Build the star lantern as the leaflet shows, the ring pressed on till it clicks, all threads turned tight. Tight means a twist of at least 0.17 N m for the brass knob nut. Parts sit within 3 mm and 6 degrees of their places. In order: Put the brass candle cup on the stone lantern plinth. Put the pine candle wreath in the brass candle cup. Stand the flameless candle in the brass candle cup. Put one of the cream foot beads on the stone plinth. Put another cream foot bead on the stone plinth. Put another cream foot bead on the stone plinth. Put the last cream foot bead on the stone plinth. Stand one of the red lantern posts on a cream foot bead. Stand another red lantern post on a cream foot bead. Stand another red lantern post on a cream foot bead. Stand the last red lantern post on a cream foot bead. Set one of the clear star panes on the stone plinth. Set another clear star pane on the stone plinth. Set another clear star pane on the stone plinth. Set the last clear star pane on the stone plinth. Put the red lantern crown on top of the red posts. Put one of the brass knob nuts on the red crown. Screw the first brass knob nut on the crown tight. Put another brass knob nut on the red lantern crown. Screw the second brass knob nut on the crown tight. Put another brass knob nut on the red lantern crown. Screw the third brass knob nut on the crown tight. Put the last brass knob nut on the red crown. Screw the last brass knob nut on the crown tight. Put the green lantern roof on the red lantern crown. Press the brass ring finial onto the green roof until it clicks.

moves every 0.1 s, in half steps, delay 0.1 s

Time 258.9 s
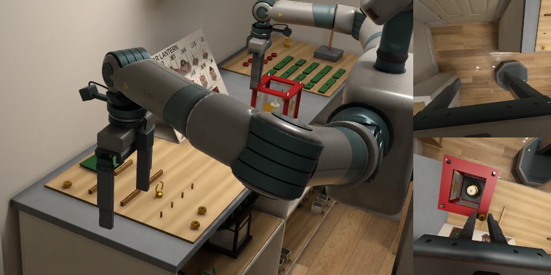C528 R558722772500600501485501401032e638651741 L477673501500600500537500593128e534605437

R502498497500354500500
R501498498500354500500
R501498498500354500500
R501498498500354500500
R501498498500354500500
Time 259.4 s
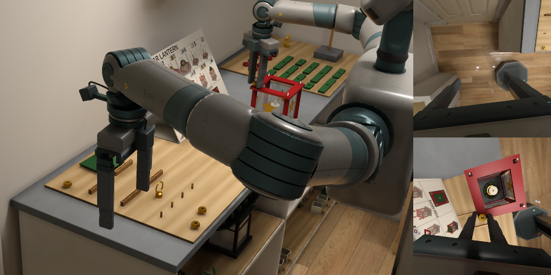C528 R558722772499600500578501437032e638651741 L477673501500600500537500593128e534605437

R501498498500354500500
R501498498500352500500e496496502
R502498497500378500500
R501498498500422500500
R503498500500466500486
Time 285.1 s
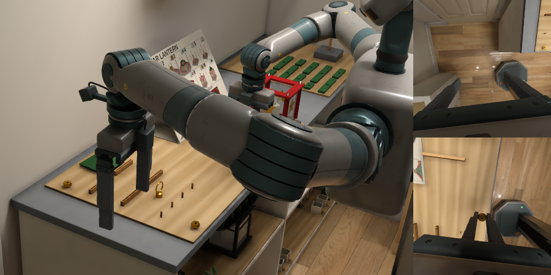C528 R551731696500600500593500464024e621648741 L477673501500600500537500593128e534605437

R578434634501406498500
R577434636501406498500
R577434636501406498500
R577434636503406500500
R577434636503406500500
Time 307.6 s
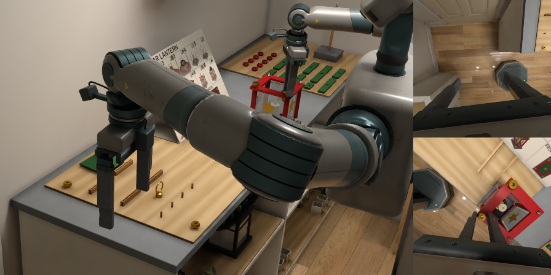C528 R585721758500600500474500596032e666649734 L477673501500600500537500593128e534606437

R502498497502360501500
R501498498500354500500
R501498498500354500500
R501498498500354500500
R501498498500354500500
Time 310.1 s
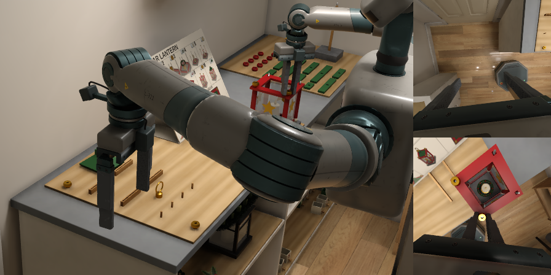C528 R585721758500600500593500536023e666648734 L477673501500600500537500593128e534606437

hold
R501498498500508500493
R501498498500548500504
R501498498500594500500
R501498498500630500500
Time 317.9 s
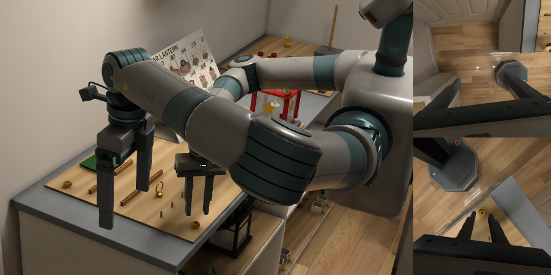C528 R513753618500600500403500476037e545682696 L477673500500600500537500593128e534606437

hold
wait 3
R503500502
R505500504
hold
R503500502
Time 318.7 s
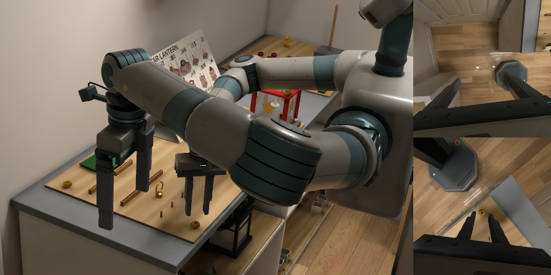C528 R513753618500600500403500476037e545682697 L477673500500600500537500593128e534606437

hold
hold
R502518501e505504496 Le494490501
R502538501
R503552502
R503554502
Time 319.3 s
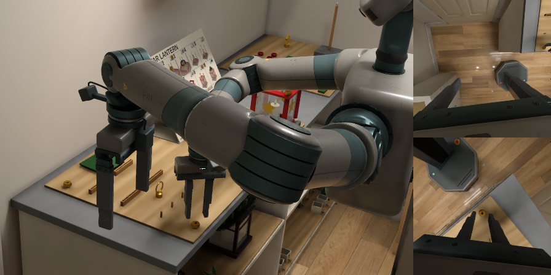C528 R513758618500600500403500476037e546684696 L477673500500600500537500593128e534605437

R503544502
R502530501
R503516500
hold
hold
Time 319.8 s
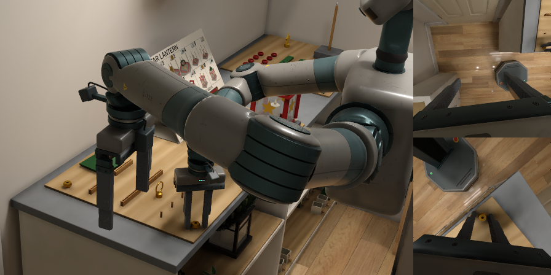C528 R513765618500600500403500476037e547688696 L477673500500600500537500593128e534605437

R502500501
R502500501502500501483
hold
R502498501
hold
hold
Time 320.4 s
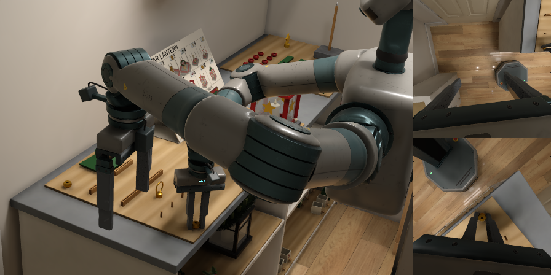C528 R513765618500600501403500476023e547688695 L477673500500600500537500593128e534605437

R502498501499500502497
hold
hold
hold
R512476517500490500500
R524454541500476500500
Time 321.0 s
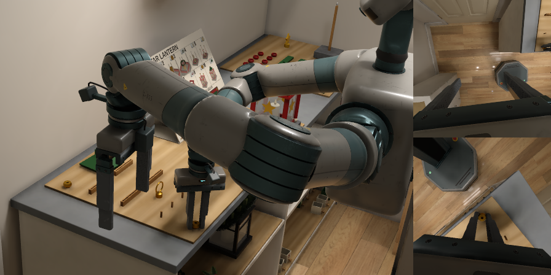C528 R513764619500600500403500475022e548687696 L477673500500600500537500593128e534605437

R541436580500452500500
R560436612500430500500e564424603
R571440634500416500500e589418617
R576444643500410497500e606418618
R578448644500408497500e621420612
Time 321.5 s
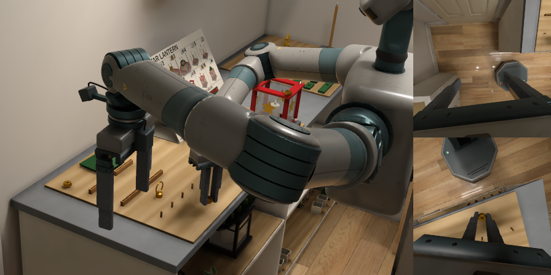C528 R524752640499600500425499434022e561673716 L477673501500600500537500593128e534605437

R578448644501408498500
R578448644500408500500
R578448644500408500500
R577448646500408500500
R578448644501408498500e663438554
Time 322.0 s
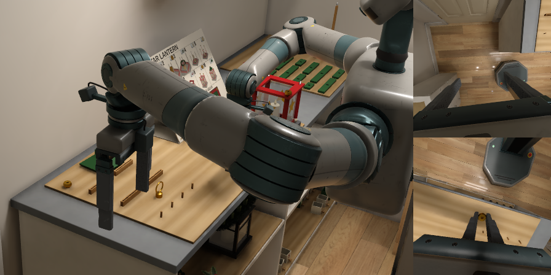C528 R540742670499600499481499402022e593659736 L477673500500600500537500593128e534606436

R577448646501408498500
R576448643501408498500
R575450642501408498500
R574452639500410500500
R573452638500410500500
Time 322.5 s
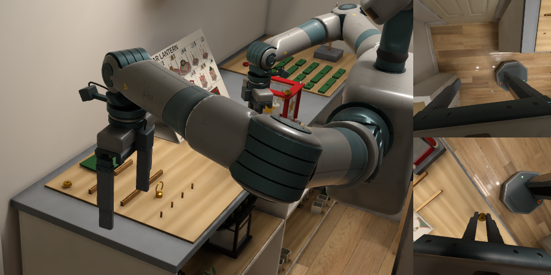C528 R556730703500600499550499413022e628650742 L477673501500600500537500593128e533606437

R573452638500410500500
R573450638503410500500
R573450638503412500500
R574450639503410500500
R575448642501410498500
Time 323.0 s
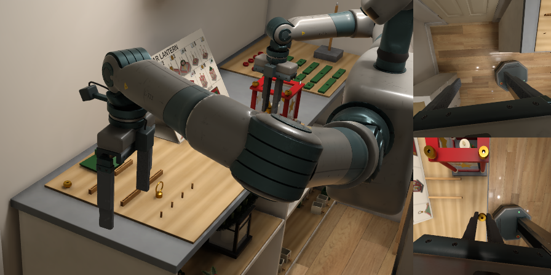C528 R570721729500600499589500454022e654648738 L477673501500600500537500593128e533605437

R576448643501408498500
R576448643501406498500
R576448643503406500500
R576448643503406500500e529504489
R575448645503408500500e515506494 Le499502502
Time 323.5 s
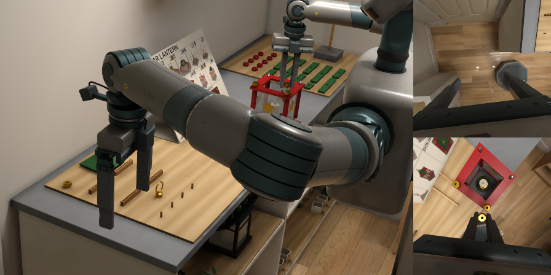C528 R585711758500600499598500518022e666647734 L477673501500600500537500593128e533605437

R573450643503408500500
R566462627503418500500
R555482606503432500500
R537500569501454498500
R517512536502474497500
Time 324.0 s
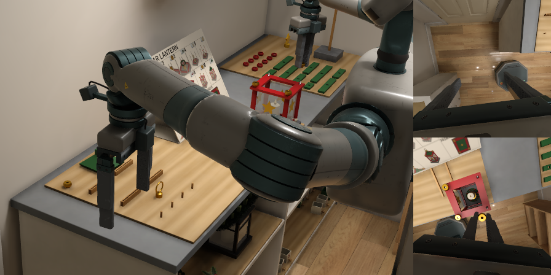C528 R598705783499600499575501566022e666648734 L477673501500600500537500593128e533606437

R506516512
R500516500
R501512498
hold
R501500498502500501500
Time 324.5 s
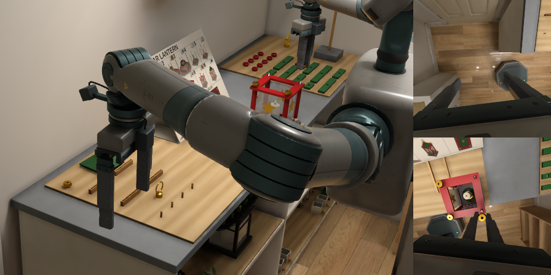C528 R599708785501600500572499569022e666648734 L477673501500600500537500593128e533606437

hold
hold
hold
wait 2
R499496494
hold
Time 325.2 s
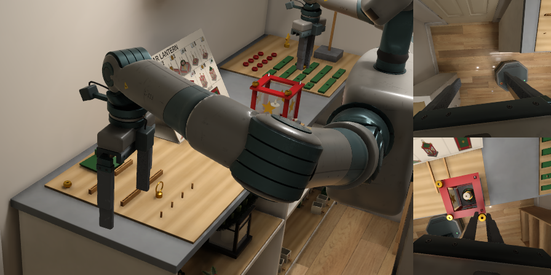C528 R599708785501600500572499569022e666648734 L477673501500600500537500593128e533606437

hold
hold
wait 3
R501512498
R501526498
R504538498
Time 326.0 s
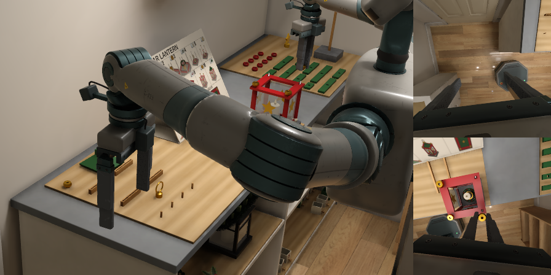C528 R598710785501600500572499569022e666648734 L477673501500600500537500593128e533606437

R504542498
R504538498
R501530498
R501520498
R501512498
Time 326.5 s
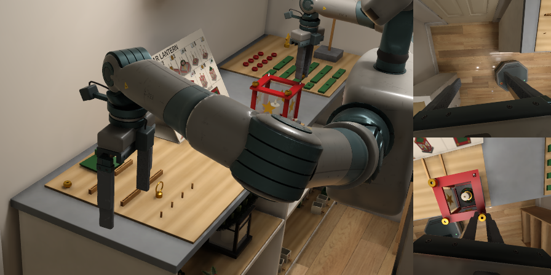C528 R599718785501600500572499569022e667648734 L477673501500600500537500593128e533606437

hold
hold
R502502497
R502506497
R502510497
